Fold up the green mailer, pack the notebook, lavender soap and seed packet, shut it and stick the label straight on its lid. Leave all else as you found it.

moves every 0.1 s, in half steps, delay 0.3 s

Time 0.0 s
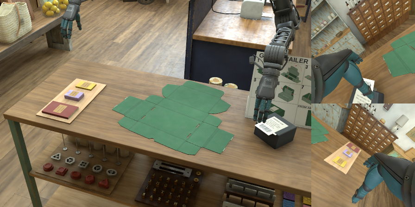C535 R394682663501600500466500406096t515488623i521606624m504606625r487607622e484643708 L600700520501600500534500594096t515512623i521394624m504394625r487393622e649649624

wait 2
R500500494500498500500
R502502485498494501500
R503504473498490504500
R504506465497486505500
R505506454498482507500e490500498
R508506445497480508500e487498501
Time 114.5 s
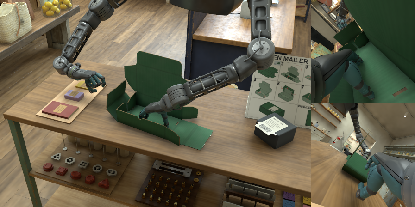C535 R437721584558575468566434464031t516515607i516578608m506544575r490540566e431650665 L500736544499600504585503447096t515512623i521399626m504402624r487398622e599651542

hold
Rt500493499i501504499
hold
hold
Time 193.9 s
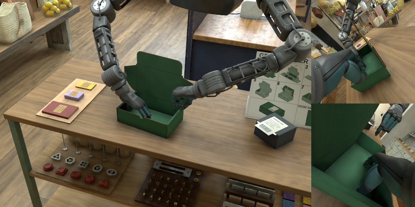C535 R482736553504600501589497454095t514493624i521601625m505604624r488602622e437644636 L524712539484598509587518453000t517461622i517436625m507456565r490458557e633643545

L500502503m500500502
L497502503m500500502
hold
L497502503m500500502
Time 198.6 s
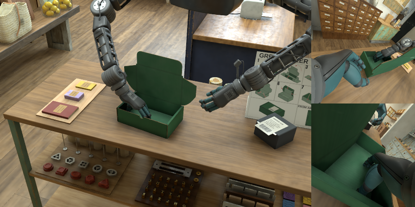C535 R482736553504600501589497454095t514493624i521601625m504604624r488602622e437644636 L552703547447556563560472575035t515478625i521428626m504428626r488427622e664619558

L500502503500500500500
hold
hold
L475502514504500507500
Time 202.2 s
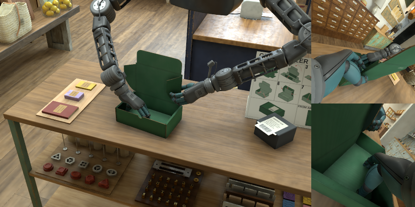C535 R481736553504600501588497454096t513490624i521601625m504601624r488602622e437644636 L521704560433539563559476577022t515469623i521431625m504432625r488435622e646637549

Lr500501500
Lt500499500i500502500m500503500
hold
Lt500498500r500501500
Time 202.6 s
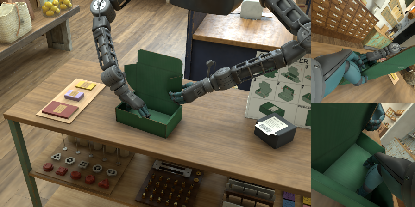C535 R481736553504600501588497454096t513490624i521601625m504601624r488602622e437644636 L520704561433539563559476577022t515468623i521431625m504433625r488435622e645637548

Li500501500m500503499
R501502504500500500500 Lt500498500i500501500
Lr500501500
Lt500498500i500501500
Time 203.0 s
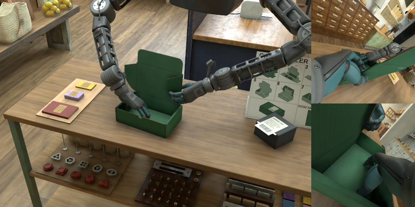C535 R481736553504600501588497454096t513490624i521601625m504601624r488602622e437644636 L520704562433539563559476577019t515468623i521433625m504434625r488435622e645637548

Lt500496499i500502500m500503500r500501500
Lt501495499i500503500r500502499
R501508504 L500500500t501493498i500503499m500504499
R502518511502500499500 L500496497t501492498i500503499m500505498
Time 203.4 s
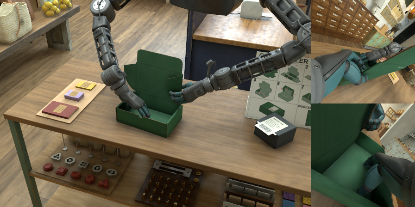C535 R481736553504600500589497454094t514492624i521601625m504601625r488602622e437644636 L520704562433539563559476577018t515467623i521434625m504434625r488436622e645637548

R500528516503500497500 L502494496t501492498i500504499m501506498
R500528516 L502496499500500497500t501492498
R500528518 L501500502t501492497i500504499m501505499
Lt501491497i500505499m500506499
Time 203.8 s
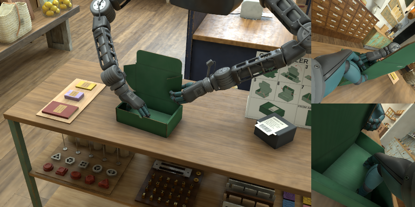C535 R481736553504600500588496453095t513491624i521601625m504601625r488602622e437644637 L520704562433539563559476577013t515464623i521436624m504436625r488437621e645637548

Lt502490497i500505499
R499528517 Lt502490497i500505499m500506498r500501500
Lt502488496i499505499m500506498
Lt502487495i499507498m500507497
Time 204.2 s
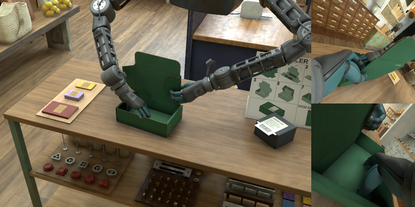C535 R481736553504600501588496453095t513491624i521601625m504600624r488602622e437644637 L520704561434540563559475577007t515461622i521439624m504439625r488438621e644635546

Lt503486494m500508497r500501500
Lt503485494i500508497
Lt503484493i500508497m500509497r500502500
Lt503482493i500509497
Lt503481492i500509497m501510496
Lt504480491i500510497r500502499
Lt504478490i499511496m501511495r500503499
Li499512495m500512495
Li499511496m500511496
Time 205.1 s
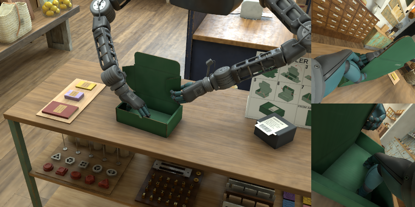C535 R481736553504600501588497453095t513491624i521601625m504600624r488602622e437644637 L520704561433540563559476577004t515459622i521441624m504440625r488440621e644635547

L504500502t502490496i500505498m500505498r500501500
L504500499t501500500i501499500m501499500r500499500
L505500496t500503500i501497500m501497500r500497500
L505500493t500504500i500495500m501495500r500495500
L506498492t500515500i500486501m500491499r500487500
L506498495t500531500i500475501m500477499r500481501
L505500496t501543498i499457498m499474500r500473501
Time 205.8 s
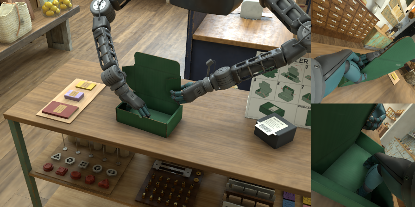C535 R481736553504600501588497453095t513491624i521601625m504600624r488602622e437644636 L520704560434540563559475577008t515462623i521440624m504438626r488439621e645635547

L505500496t501541498i499458495m500467501r500472501
L505500496t500523498i499469492m500476499r500479500
L505500496t500507500i500495499m500484499r500487499
L505500496i501506503m500494499r500491499
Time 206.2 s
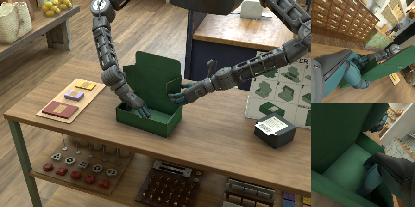C535 R481736553504600501588497453095t513491624i521601625m504600624r488602622e437644637 L521703558434540563559475577061t515491624i521413626m504417626r488419622e646634547

L506500495i501510505m500499500
L513500494
L523502490
L535502485
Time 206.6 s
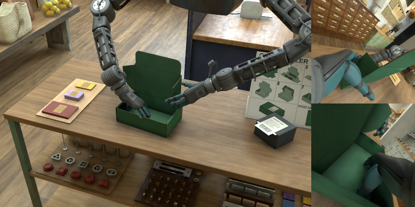C535 R481736553504600501588497453095t513491624i521601625m504600624r488602622e437644637 L521703557434540563559475577096t515513623i521388622m504393625r487397622e646634548

L544502480
L554500477
L561500473
L547500480
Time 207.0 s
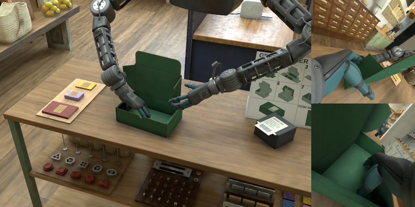C535 R481736553504600501588497453095t513491624i521601625m504600624r488602622e437644636 L526703554434540563559475577096t515512623i521394624m504394625r487393622e651635552

L520502493
hold
hold
hold
